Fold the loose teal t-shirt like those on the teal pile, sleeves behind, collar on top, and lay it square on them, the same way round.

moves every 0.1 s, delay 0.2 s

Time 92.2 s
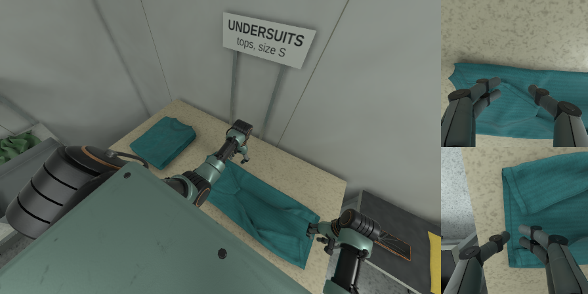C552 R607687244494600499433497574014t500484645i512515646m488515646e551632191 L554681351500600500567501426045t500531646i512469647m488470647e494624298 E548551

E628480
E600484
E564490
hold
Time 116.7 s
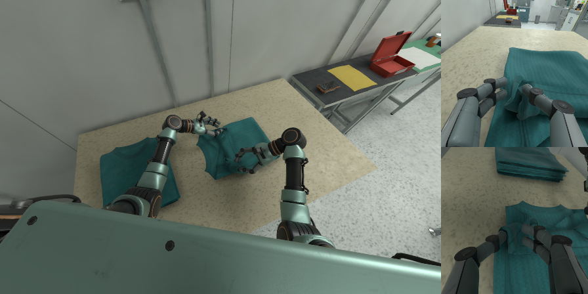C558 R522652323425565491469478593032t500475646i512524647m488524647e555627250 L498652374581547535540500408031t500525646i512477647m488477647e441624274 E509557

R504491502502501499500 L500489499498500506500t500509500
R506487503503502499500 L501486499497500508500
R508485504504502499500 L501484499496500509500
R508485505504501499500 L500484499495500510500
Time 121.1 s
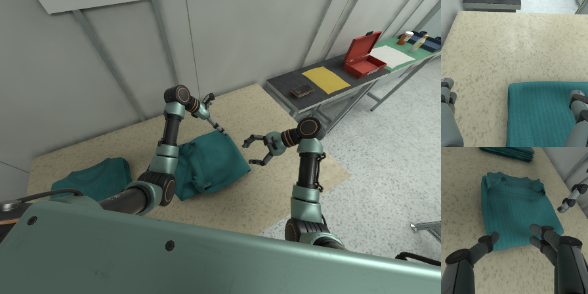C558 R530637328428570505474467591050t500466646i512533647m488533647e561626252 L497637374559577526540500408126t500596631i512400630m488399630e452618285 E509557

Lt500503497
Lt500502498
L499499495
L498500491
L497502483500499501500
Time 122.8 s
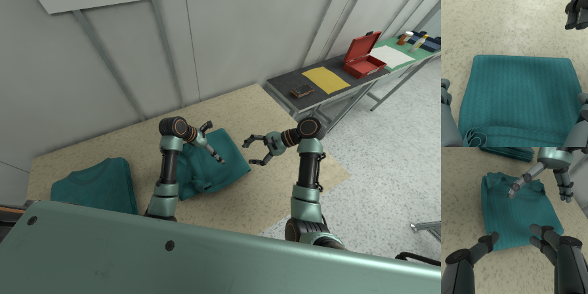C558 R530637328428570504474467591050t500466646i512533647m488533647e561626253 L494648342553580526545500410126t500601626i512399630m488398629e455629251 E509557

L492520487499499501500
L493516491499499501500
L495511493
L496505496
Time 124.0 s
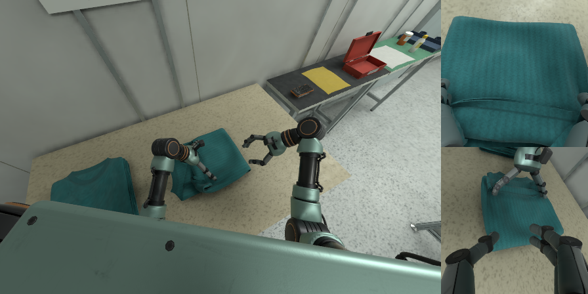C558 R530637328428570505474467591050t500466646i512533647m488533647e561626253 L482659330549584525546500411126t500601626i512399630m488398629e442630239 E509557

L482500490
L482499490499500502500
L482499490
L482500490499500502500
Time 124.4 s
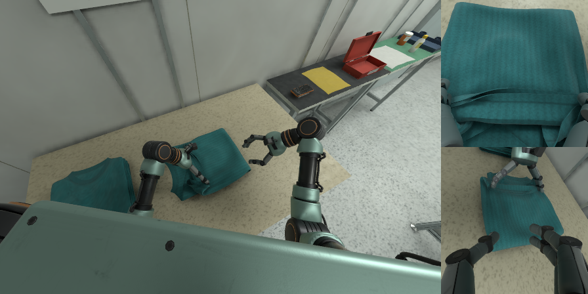C558 R530637328428570505474467591050t500466646i512533647m488533647e562626253 L474659326546585524546500411126t500601626i512399630m488398629e431629237 E509557

L482500490
L483499490499500501500
L482500490499500502500
L482500490
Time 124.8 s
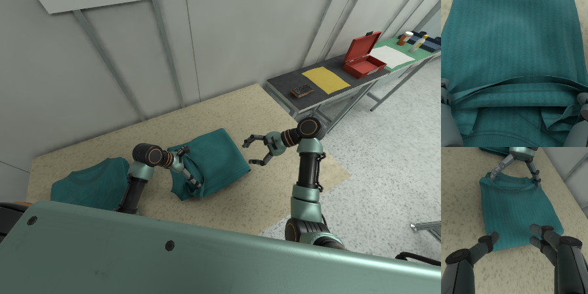C558 R530637329428570505474467591050t500466646i512533647m488533647e562626253 L467659323545586523546500411126t500601626i512399630m488398629e419626234 E509557

L483499490500500501500
L483498490499500502500
L482497489
L484494491499500501500
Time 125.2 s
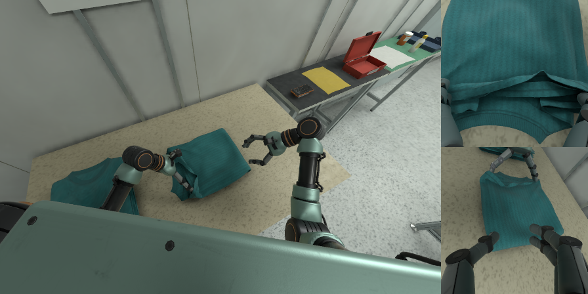C558 R530637329428570505474467591050t500466646i512533647m488533647e562626253 L459659318542588522546500411126t500601626i512399630m488398629e405620232 E509557

L485491491499500502500
L488487493
L491483495500500502500
L495481497
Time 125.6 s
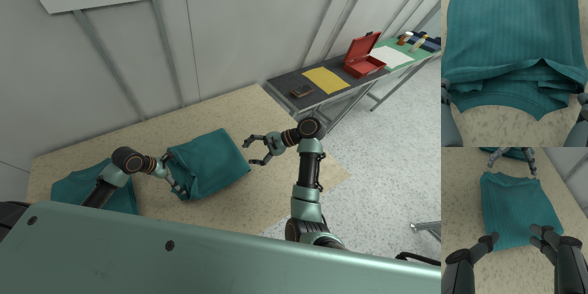C558 R530637329428570505474467591050t500466646i512533647m488533647e562626253 L453656315540589521546500411126t500601626i512399630m488398629e390609234 E509557

L499480499499500501500
L501481500499500501500
L502483501499500502500
L501487500
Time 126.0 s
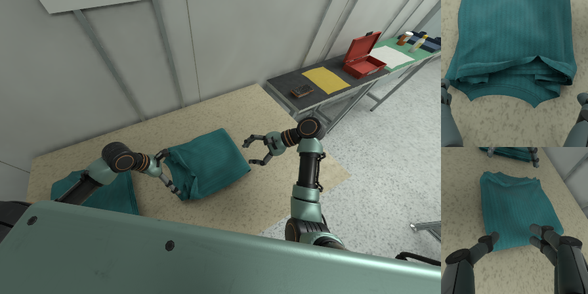C558 R531637329428570505474467591050t500466646i512533647m488533647e562626253 L451649315539590520547500411126t500601626i512399630m488398629e382602239 E509557

L501491500
hold
hold
hold
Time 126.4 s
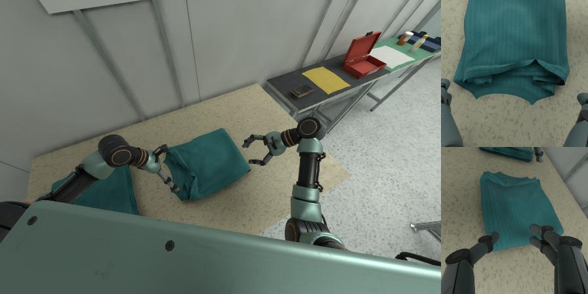C558 R530637329428570505474467591050t500466646i512533647m488533647e562626253 L451645315537591520547500411126t500601626i512399630m488398629e381601241 E509557

hold
hold
L501499499
hold
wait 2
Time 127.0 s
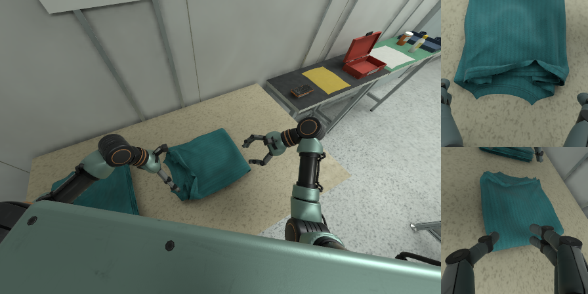C558 R530637329428570505474467591050t500466646i512533647m488533647e562626253 L452645315537591520547500411126t500602626i512399629m488398629e382601241 E509557

Lt500500501i500499500m500501501
Lt500494506i500505505m500507506
Lt500484513i500516511m500517512
Lt500477517i500525516m500524516
Lt500479514i500523513m500522513
Lt500486509m500515508
hold
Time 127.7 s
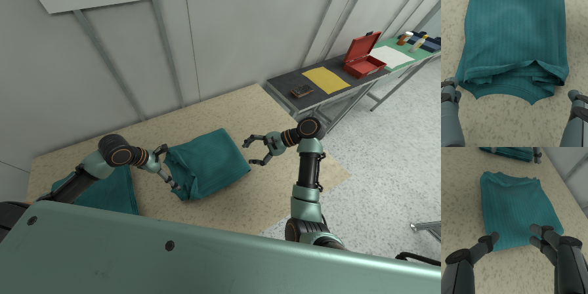C558 R530637329428570505474467591050t500466646i512533647m488533647e562626253 L452645315537591520547500411126t500585639i512415641m488415641e382601241 E509557

hold
hold
R501499499501499500500 L501499501500499500500t500492500i500509500m500508500
R501500499502498500500 L501498503499498500500t500488500i500513500m500512500
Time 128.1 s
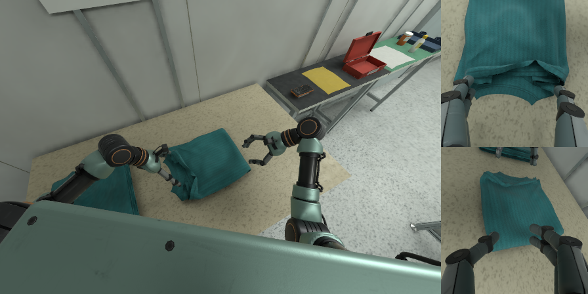C558 R530637329428570505474467591050t500466646i512533647m488533647e562626253 L452645315537591520547500411126t500575646i512426646m488426646e382601241 E509557

R501500499503498500500 L502498506499497499500i500512500m500512500
R500501499503497500500 L503498509498495499500t500491500i500511500m500511500
R500501499504495499500 L503497513497493499500t500493500i500512500m500511500
R501501499506494499500t500501500 L504496516497492499500t500494500i500512500m500511500
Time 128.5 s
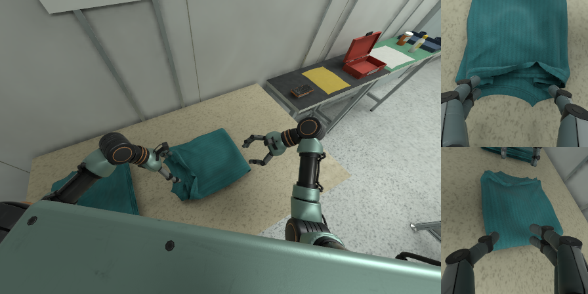C558 R531637329428570505471464589050t500466646i512533647m488533647e562626253 L452644317538591520549498413109t500564646i512438647m488438647e386606242 E509557

R501502499507493499500 L504497519497491498500t500494500i500512500m500511500
R501503499508492499500 L505497521496490498500t500494499i500512500m500511500
R500502499509491499500 L507496523495489498500t500493499i500512500m500511500
R501502499510490499500i500499500m500499500 L508496523495488498500t500492500i500512500m500511500
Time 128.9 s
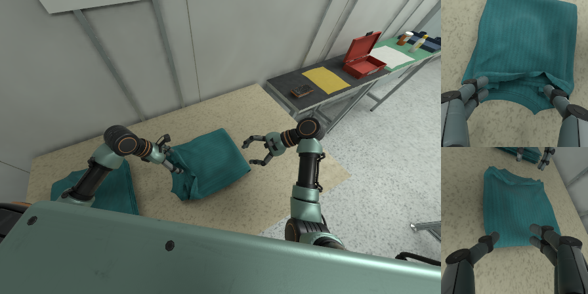C558 R531639328429570504463457582049t500467646i512533647m488533647e561626253 L453644325537591520560493420088t500556646i512452647m488450647e396615248 E509557

R501503499511489499500 L508497523496488498500t500491500i500512500m500512500
R501504499511489498500 L508497523496489498500t500490500i500512500m500512500
R500503498511489498500 L510497523495488498500t500491500i500506500m500512500
R500503499510489499500t500501500 L511498522495487499500t500491500i500505500m500505500
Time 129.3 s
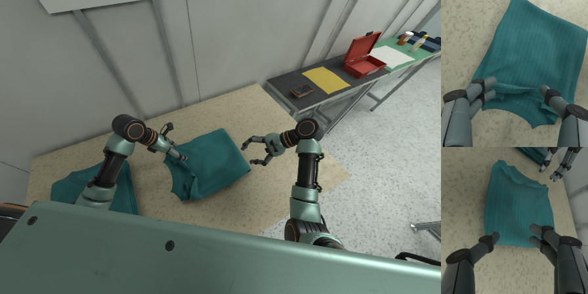C558 R531640329430571504449445566048t500467646i512532647m488532647e561626252 L457642337537591519573484434062t500545646i512467647m488465647e410622257 E509557

R501503499510489499500 L513499522494487501500t500488500i500504500m500505500
R501503499511489499500 L514499522494487501500t500488500
R501503499511490499500 L515499521494487501500t500497499i500503499m500504499
R500503499510490498500i500499500m500499500 L515500520494488501500t500489497i500510497m500511497
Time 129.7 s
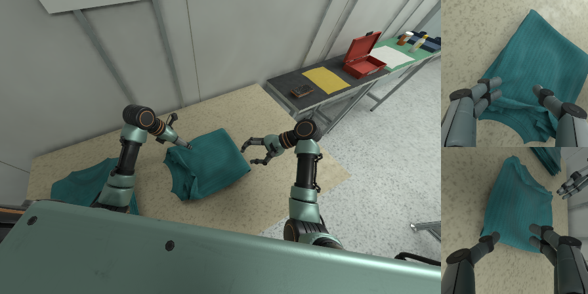C558 R531642328430572504438438548048t500467646i512532647m488532647e560626252 L462642346534592518584478451043t500533646i512473647m488472647e426625267 E509557

R500503498510489498500 L516500519494488501500t500498500i500501500m500502500
R500503499510489499500 L516501518494487501500t500489498i500506499m500506499
R500503499511489499500 L518501518494487501500t500500501i500496501m500495501
R501503499511489499500t500501500i500499500 L519502518494487501500t500501501
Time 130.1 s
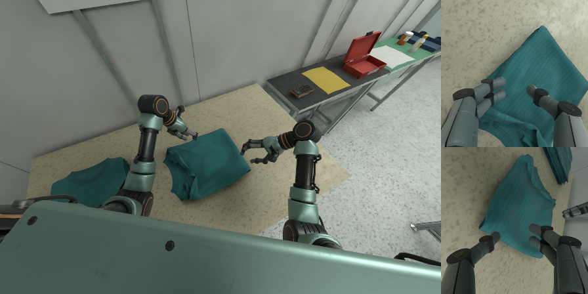C558 R531644328431573504431433528047t500468646i512531647m488531647e560627251 L468643355530594515592475469031t500526645i512477646m488478646e440623276 E509557

R500503499511490498500 L520502517494487501500i500496501
R500503499510490498500 L520502516494487501500
R500503499510489499500 L521502514494487502500
R500503499511489499500m500499500 L521503513495487503500
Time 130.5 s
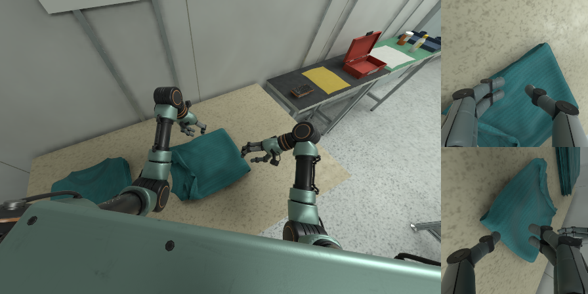C558 R531645328432573505427432506046t500468646i512531647m488531647e559627250 L477644363526596511596475490035t500527645i512475646m488474646e451619284 E509557

R501503499511490499500 L522503512495486504500
R500503499511489498500 L523503511495486505500
R500503498510489498500 L523504510495486505500
R500503498510490499500t500501500i500499500m500499500 L523505510496486505500
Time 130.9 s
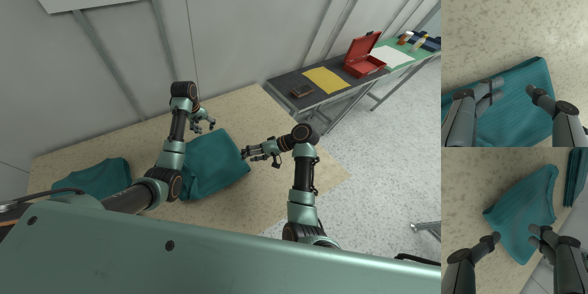C558 R531647328433574505427434486045t500468646i512531647m488531647e559627250 L485646368520598508597479509035t500527645i512475646m488474646e461613289 E509557

R500503499509491499500 L522504509496487505500
R500502499508491499500 L522503508496487505500
R499501499508492499500 L520503507496488505500
R500501499507494499500i500499500 L517503505496490504500
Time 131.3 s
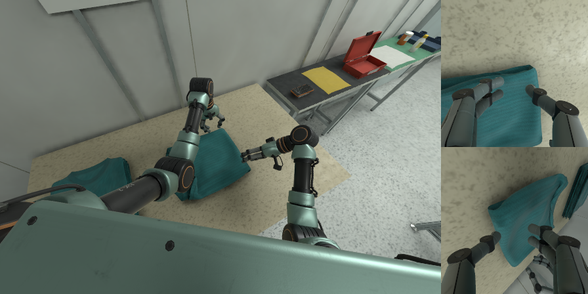C558 R531649328433574506429438466044t500469646i512530647m488530647e559627249 L494648372512599504595488529035t500527645i512475646m488474646e469606295 E509557

R500501499505495499500 L514502504497492503500
R500501499504496499500 L511502503498493502500
R499500499503497500500 L507501502499495501500
R499499499502498500500 L505500501500497501500
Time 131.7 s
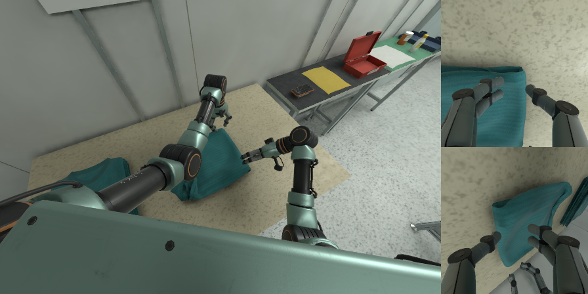C558 R531650328434574506432443455044t500469646i512529647m488530647e558627248 L501650375506600499590495543035t500527645i512475646m488474646e473598300 E509557

hold
L500499499500500500500
hold
hold
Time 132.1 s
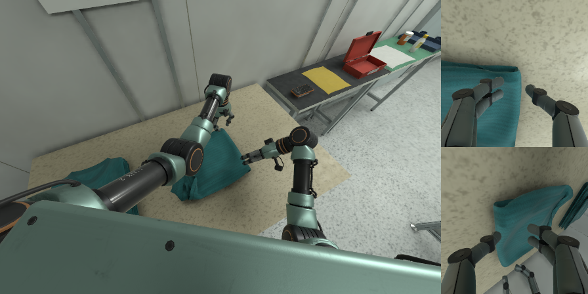C558 R531650328433574506433444452043t500469646i512529647m488530647e558627248 L503650375504600499588497547035t500527645i512475646m488474646e474597301 E509557

hold
hold
hold
L499499498
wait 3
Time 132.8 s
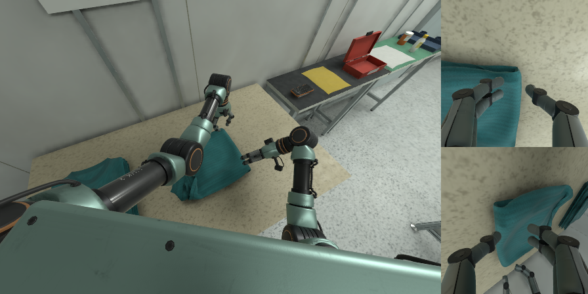C558 R531650328433574506433444452043t500469646i512529647m488530647e558627248 L503650375504600499589497546035t500527645i512475646m488474646e474597301 E509557

R500502499500500499500 L500501499500500501500
R499504499 L501504498500500502500
R498506499499500498500 L501507497499500503500
R499508499499499497500 L501510496499500504500
R499509500499499497500 L502510497500500505500
